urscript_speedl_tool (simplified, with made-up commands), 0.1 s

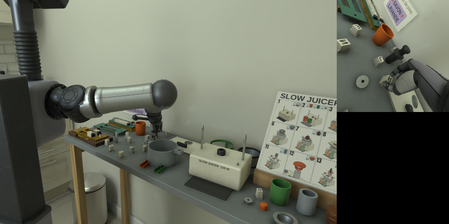R -58 449 1102, 0 100 0, 20 0 98, 6, tips 13 25 104, 14 51 105, 5 37 58, -8 34 52. Base. Camera 1331, 1 28 96, 100 -2 0

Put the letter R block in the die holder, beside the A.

speedl(in_tool([0.163, 0.006, -0.077, 0.09, -0.07, -1.22]), a=5)
rq_move(255)
set_thumb([0.000, 0.000, 0.000])
set_index([0.000, 0.000, 0.000])
set_middle([0.000, 0.000, 0.000])
set_ring([0.000, 0.000, 0.000])
set_base([0.000, 0.000, 0.00])
